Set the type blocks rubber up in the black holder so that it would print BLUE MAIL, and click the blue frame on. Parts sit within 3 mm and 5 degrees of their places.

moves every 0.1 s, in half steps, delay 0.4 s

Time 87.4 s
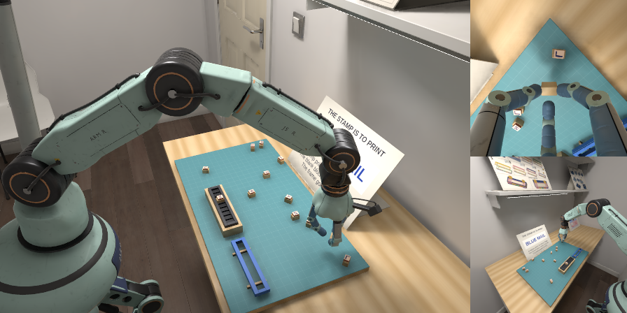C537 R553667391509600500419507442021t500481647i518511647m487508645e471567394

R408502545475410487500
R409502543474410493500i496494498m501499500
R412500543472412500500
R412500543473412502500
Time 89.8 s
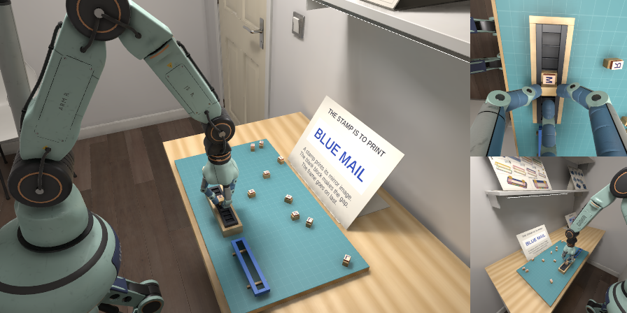C537 R486671425501600500599499487019t500481647i517510646m489506644e438536409

R500508500i496495498m501500500
R500508500
Rm501499500
R500502500
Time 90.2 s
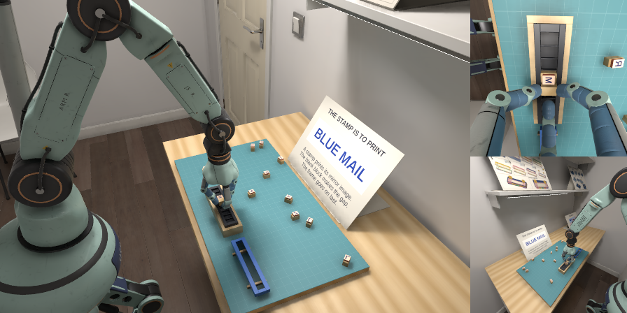C537 R486671425501600500599499486020t500481647i517510646m488507644e438537409

Rt500505499
hold
Rt500503499i497496498
Rt500501499i499498499
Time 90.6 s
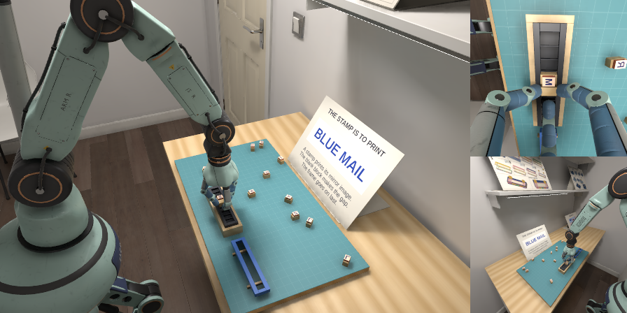C537 R486673425501600500599499486019t500481646i517510646m489507644e439537410

Rt500498500i501500500m499501500
Rt500496500i503501500m497502500
Rt500495500i504502500m495503500
hold
Ri501501500
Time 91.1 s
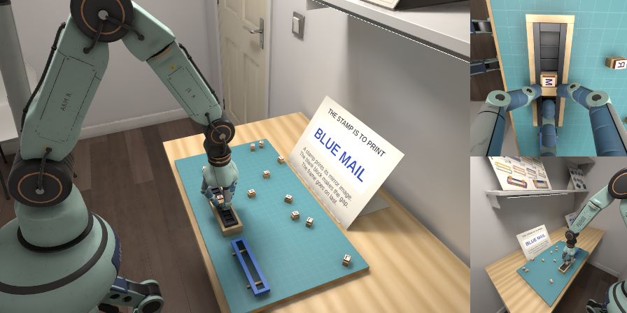C537 R486673425501600500599499486019t500481647i518511647m489506644e439537410

Rm497502501
R500498500
R500488500
R500478500m498501501
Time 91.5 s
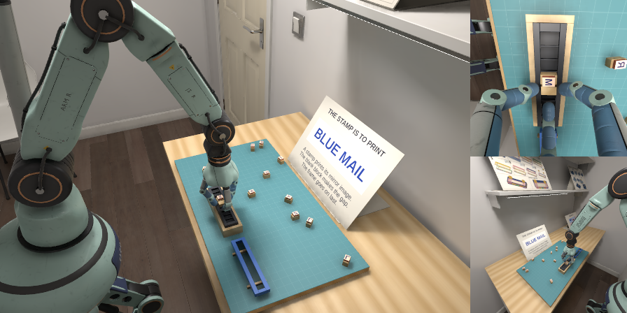C537 R486673425501600500599499486029t500476647i521512647m485509644e440537410

R501470505503498495500m497501501
R503468514504494489500m497502501
R512478538505484480500
R524492566509474470500
R534498595510462468500i501500500
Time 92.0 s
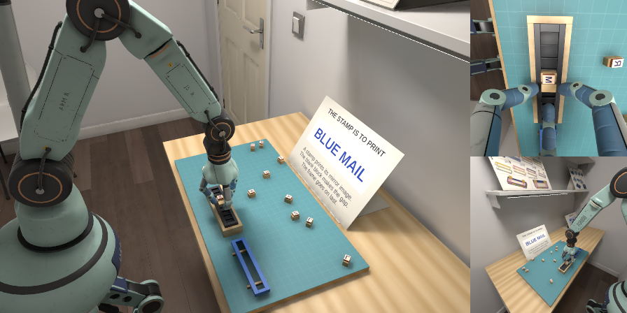C537 R486670425501600500599499486031t500475647i521513647m482510645e438536409

R542500616509454470500
R548502627505448475500
R548502629503448483500
R549500632499448486500
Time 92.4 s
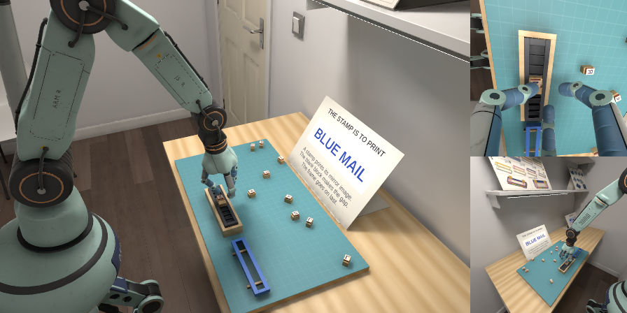C537 R489665433516599505599484497033t500475647i521513647m480512646e432533410

R551500633494448487500
R551502633488448488500
R550502630482452487500
R548504627474456485500
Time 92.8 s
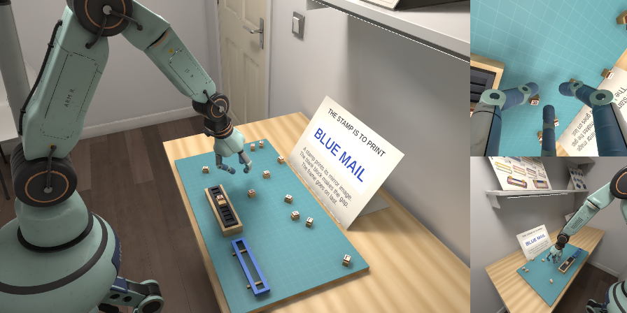C537 R499665459528594517589468531033t500475647i521513647m479512646e437538418

R545508620467458480500
R535520593467470480500
R524528566473482484500
R512528535481490489500
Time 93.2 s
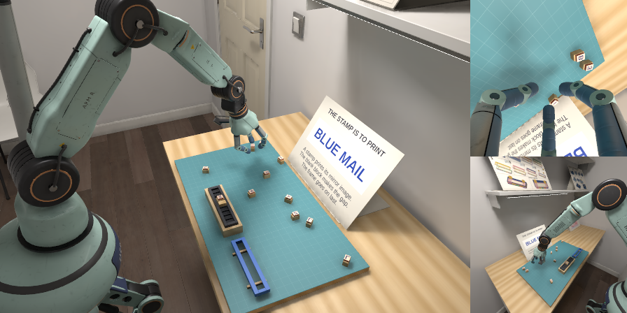C537 R510665488530594519568465564033t500475647i522513647m479512646e444549432

R504524512491496492500
R502514501
hold
R500502500
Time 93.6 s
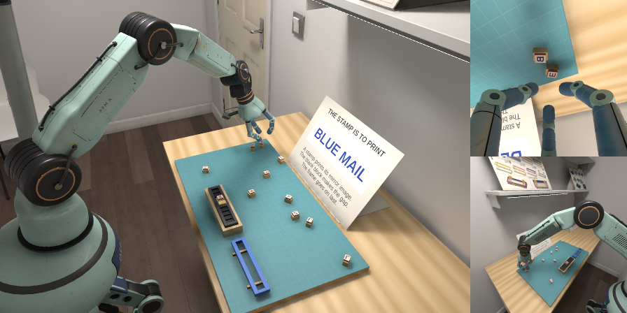C537 R518669509538592504547477585033t500475647i522513647m479512646e447565449

hold
R500502500
R501510498
R502518497
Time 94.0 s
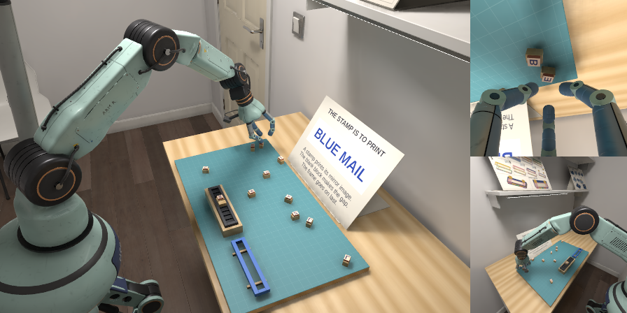C537 R519672510541591501545479587033t500475647i522513647m479512646e447569452

R501524498
R501524498
R500522500500498500500
R500516500
hold
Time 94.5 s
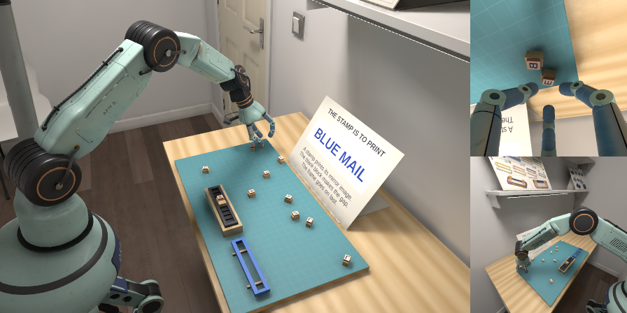C537 R519674510541591501545479587033t500475647i522513647m479512646e448570452

hold
R500500500t500505500i496497500m503498500
hold
Rt500505500i496497500m504498500
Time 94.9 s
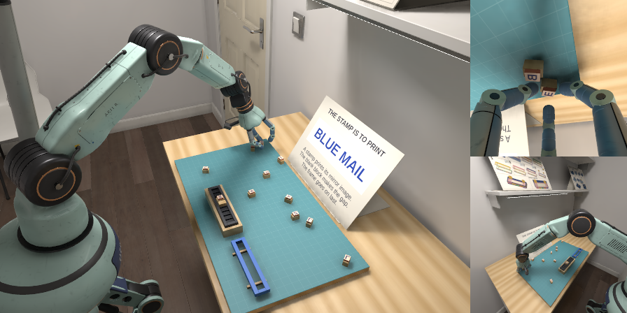C537 R519679510541591502544479587033t500475647i522513647m479512646e449572453

Rt500502499i498499499m502499499
Rt500504498i494497497m504497498
hold
R500498500t500505499i495496498m504498499
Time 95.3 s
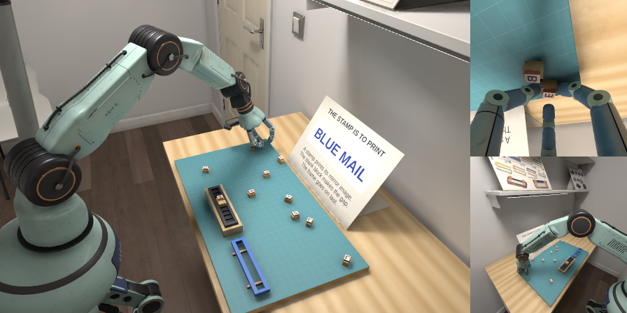C537 R519679510541591502544479587027t500479647i519511647m482511646e449572453

R500492500
R500484500
R500476500t500504498i496495498
R500474500
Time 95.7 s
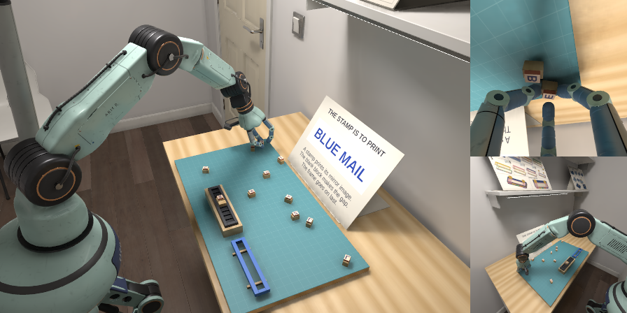C537 R519679510541591502544479587022t500480646i517511646m485508645e449572453

R500484500
R500494500
hold
hold
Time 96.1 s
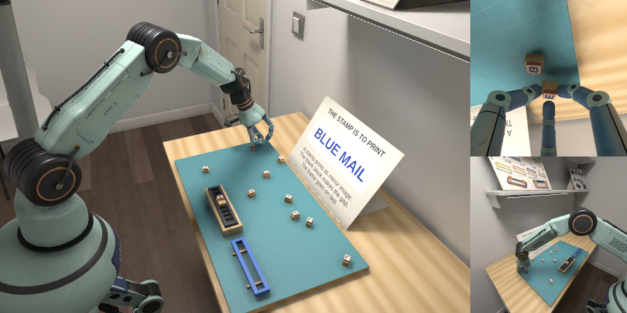C537 R519675510541591502544479587020t500481647i517511646m487508644e448571452

R500488500
R500476500
R499466495503502502500
R496464484509504505500
R486472457517510510500i497494498
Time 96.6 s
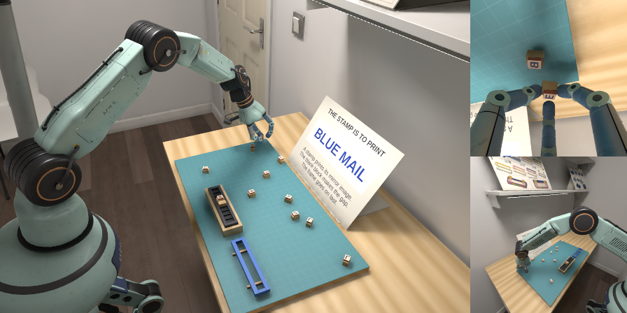C537 R519673510541591502544479587020t500481646i517511646m487508644e448569452

R476486427527518514500
R466494398530528516500
R457498377531536519500
R454500367527540516500
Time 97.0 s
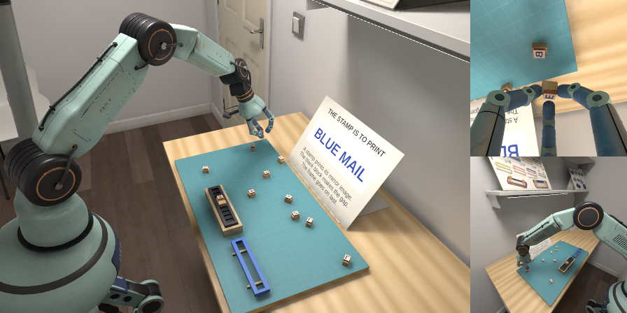C537 R518666507539592505546476585020t500481646i517511646m487508644e446564449

R453500365521542512500
R452500366512542512500
R452500366503544511500
R453500369492546509500
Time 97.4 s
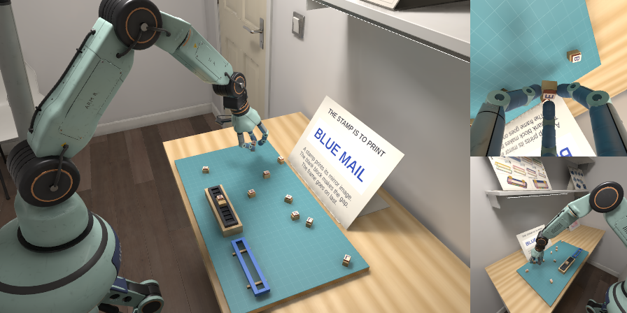C537 R510665484531593519567465565020t500481646i518510646m487508644e444549433

R453500372483548509500
R454502374470550508500
R461504386459546506500
R473510409456538504500
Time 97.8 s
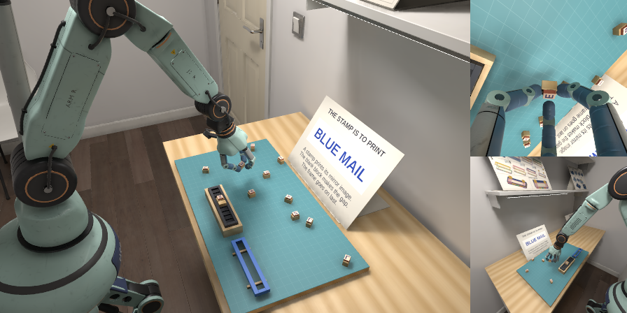C537 R499665455530594516586466537020t500481646i518510646m487508644e437538418

R481518438458528503500
R493518468470518503500
R499514490483508501500
R501508498
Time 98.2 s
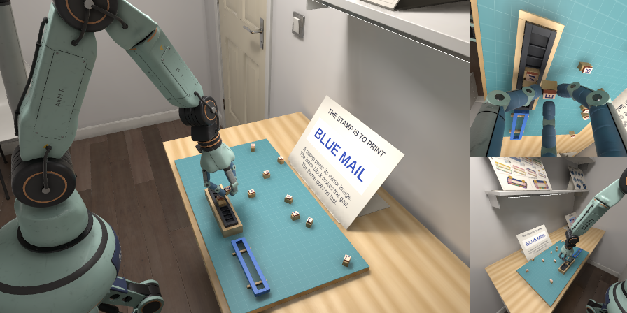C537 R489666428526596486596476511020t500481646i518510646m488508644e431533413

R501502498496500500500
hold
R502500501
hold
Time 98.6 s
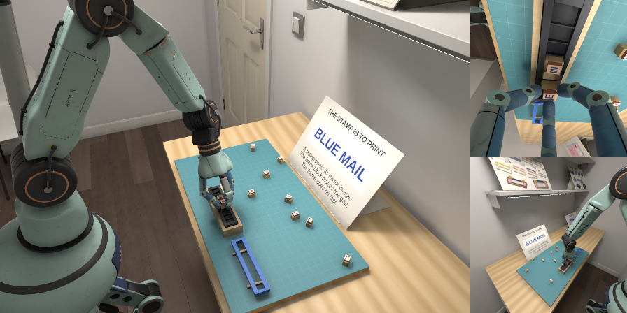C537 R487670421521592467598479504020t500481646i518510646m488508644e436537417

R498502503500504500500
R498502503499506502500
R499504502499504502500
R499504502
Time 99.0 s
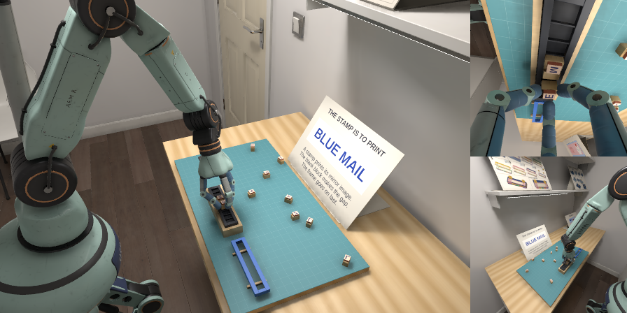C537 R487670421521591465598479504020t500481646i518510646m488508644e437538418

R499504502
R500504500
R500506500
R500508500
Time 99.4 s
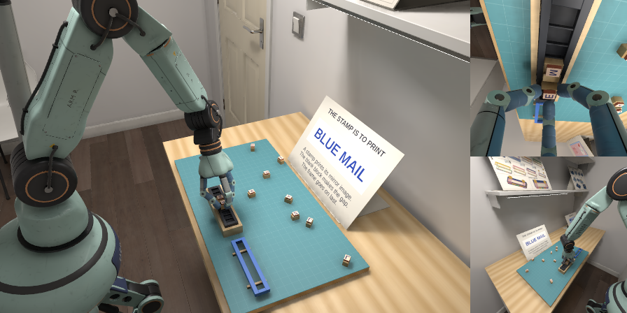C537 R487670422519591464598480501020t500481646i518510646m488508644e437538419

hold
hold
Rt500502499i497496498
Rt500501500i499499500
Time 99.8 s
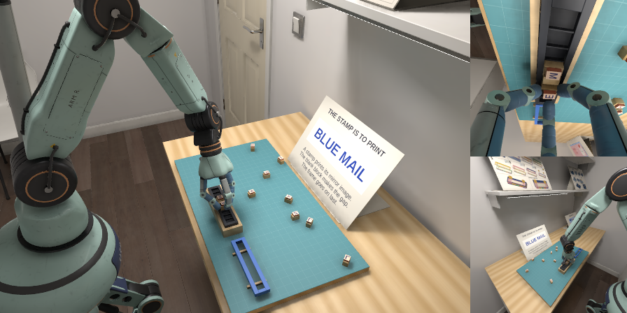C537 R487671422520591464598480501020t500481646i518510646m488508644e438539419

Rt500499500i501501500m499501500
Rt500497500i503501500m497502500
Rt500496500i503501500m496502500
Ri503501500
hold
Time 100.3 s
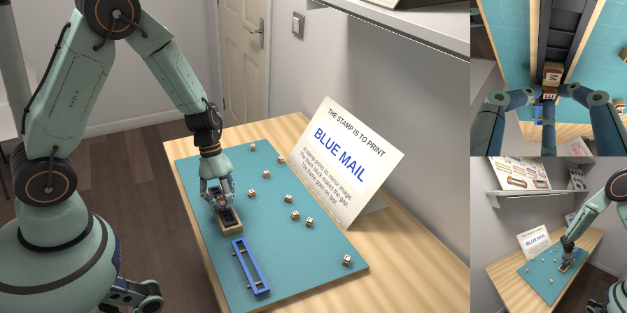C537 R487672422520591464598480501021t500481646i518511646m488508644e438539419

Rt500497500i503501500
R500500500
R500490500t500497501
R500478500503500499500t500500501i502500501
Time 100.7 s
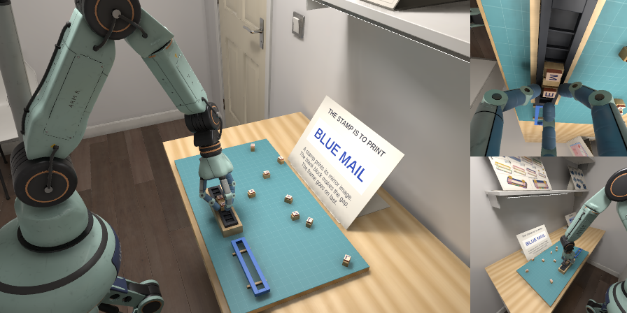C537 R487672422520591464598480501026t500479646i519512646m484509644e438539419

R500470504511500497500i500499501m498501501
R496468511523502497500m497502501
R485478528541506494500t500499500m496502502
R476490551556512492500t500499500i499500500
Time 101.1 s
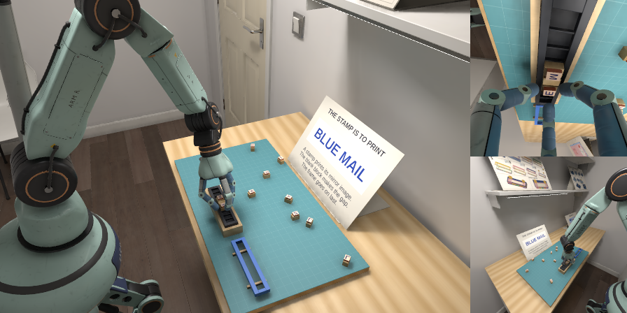C537 R487671422520591464598480501030t500476646i522513646m484510644e438539419

R467496578561518492500
R462498598557524495500
R460500609538530502500m499500500
R460502614520532510500
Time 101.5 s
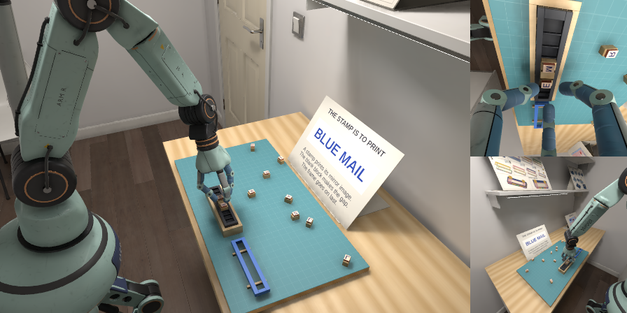C537 R485665426522596481597477495031t500476647i522512647m481511645e430533412

R458508612504532521500
R461516605494530529500
R470528585489524531500
R478536559487516529500
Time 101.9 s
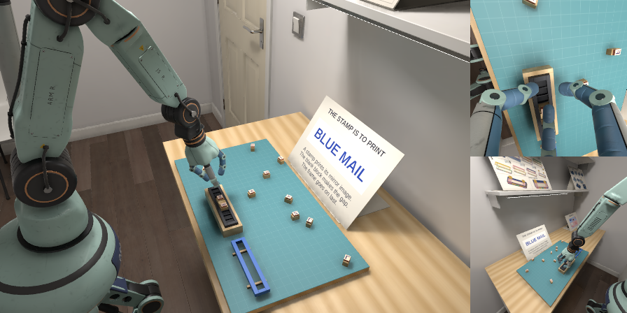C537 R478664446526596513593479470033t500475647i521512647m480512646e424530411

R489536533489510522500
R497528512494504510500
R499516502
hold
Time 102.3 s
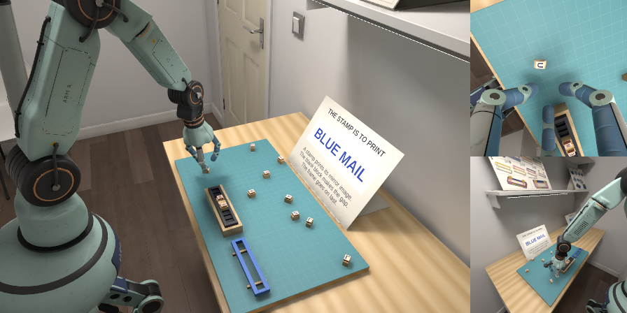C537 R470667467511599506587494450033t500475647i521512647m479512646e429536423

hold
hold
R499508502
R499518502
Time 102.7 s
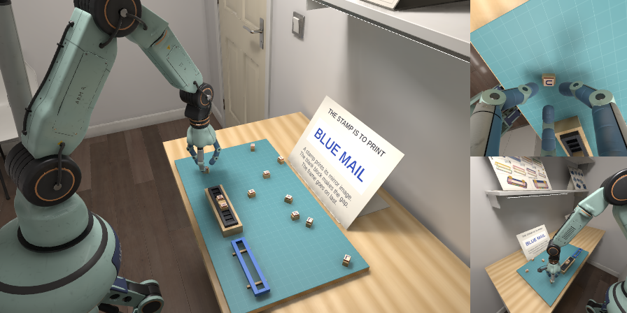C537 R469673472500600500585500447033t500475647i521512647m479512646e435542430

R500526500502500501500
R500526500
R500520500
R500514500
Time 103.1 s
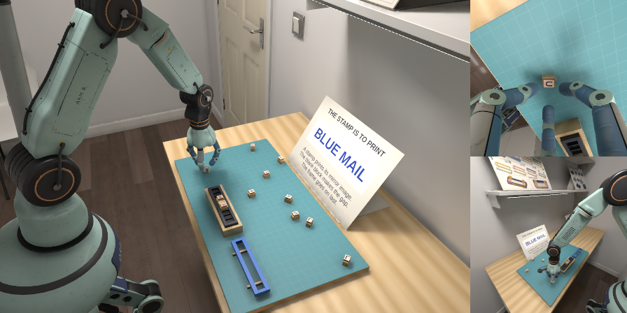C537 R468675472501600501585500447033t500475647i521512647m479512646e435542431

R500508500
hold
hold
R500500500t500505500i495497500m504498500
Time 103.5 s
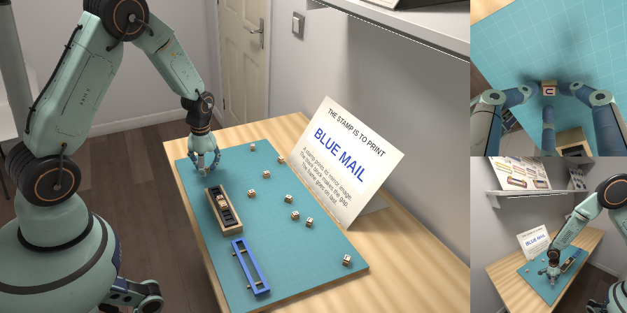C537 R468680472500600501585501447033t500475647i521512647m479512646e437545433

hold
Rt500505500m504498500
Rt500502499i497498499m503499499
Rt500504498i494496497m505497498
Rm504498498
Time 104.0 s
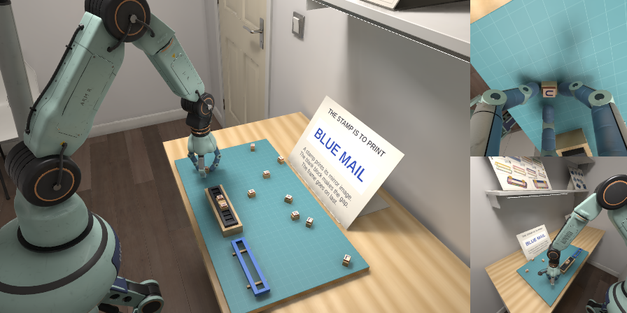C537 R468680472500600501585501447029t500478647i519511647m480511647e438545433

R500496500t500505498m504498498
R500488500i496495498
R500478500
R500474500
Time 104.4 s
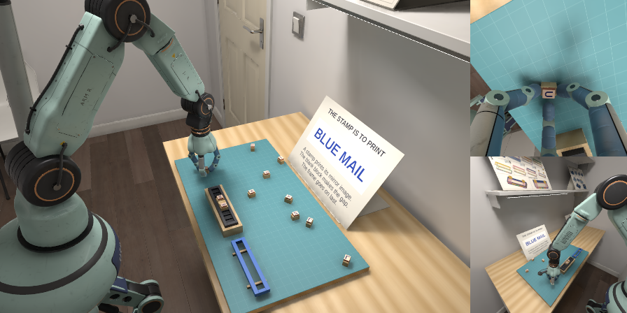C537 R468680472500600501585501447022t500480646i516511647m485509645e438545433

R500478500
hold
R500498500
hold
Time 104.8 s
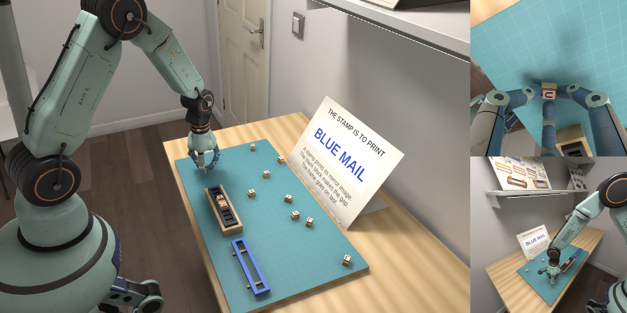C537 R468677472500600501585501447020t500481646i516511646m488507644e437544432

hold
R500488500
R500474500501500498500i497494498
R500460496503498495500
R504454486508496491500
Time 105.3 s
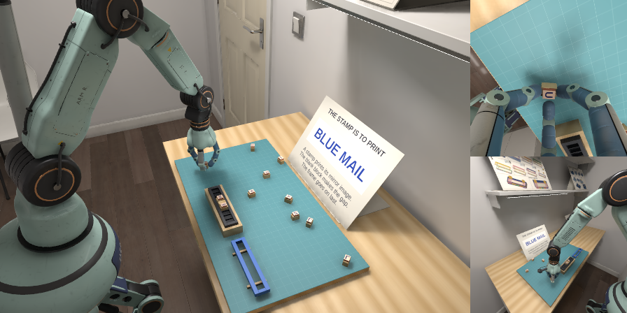C537 R468675472500600501585501447020t500481646i516511646m488507644e435542431

R514460462515492483500
R523472434517486475500
R531486406513478471500
R537496387506472471500
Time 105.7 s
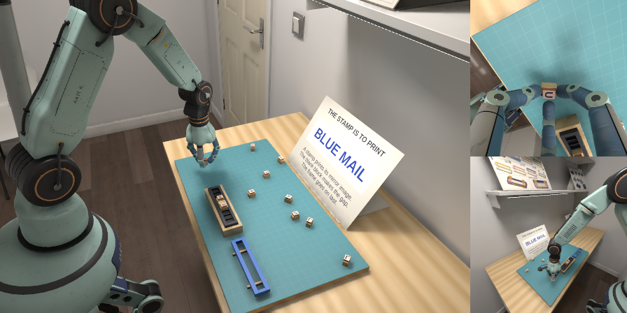C537 R469670471502600502585500447020t500481646i516511646m488507644e432539428

R543500379493472480500
R548502377484472492500
R550504378477472507500
R546506388476474521500
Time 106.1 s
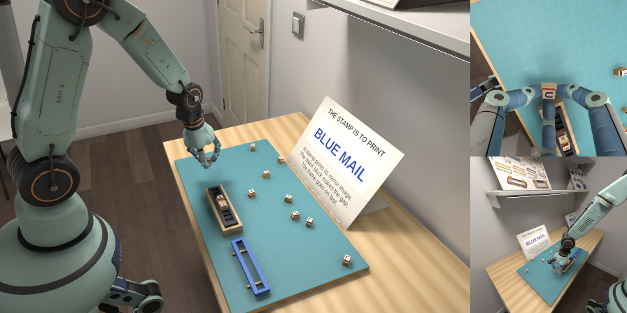C537 R474663458518597514589490456020t500481646i516510646m488507644e425531415

R536518412479478527500
R526530441485486528500
R516532470489492522500
R506526490494498510500
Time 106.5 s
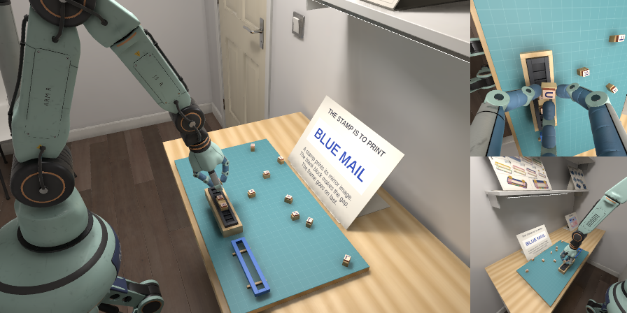C537 R483663432522597511596481478020t500481646i516510646m488507644e425530407

R501514498498500503500
R500504500
hold
hold
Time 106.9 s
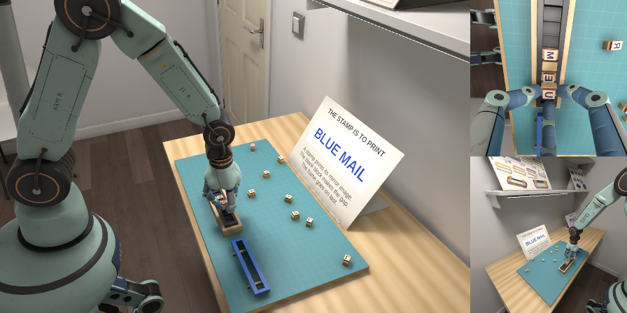C537 R489669417502600501600498491020t500481646i516510646m488507644e437535406

R500502500500502500500
R500504500498504499500
R500506500498504499500
R500506500
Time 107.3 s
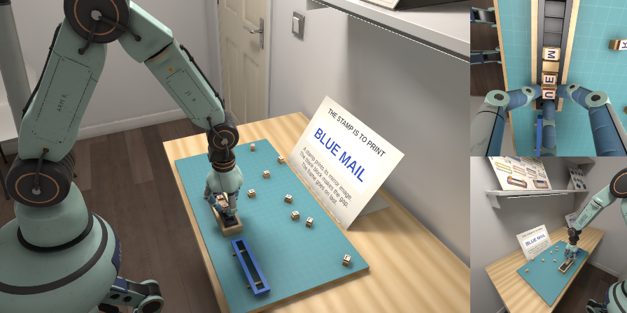C537 R489671417501600501600499491020t500481646i516510646m488507644e439537406

R500506500
R500506500
R500504500
R500502500
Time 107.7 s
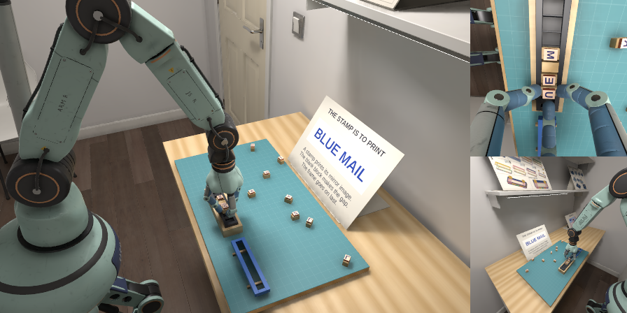C537 R489672417501600500599499489020t500481646i516510646m488507644e440537407

hold
hold
Rt500503499i498495498
Rt500501500i499498500
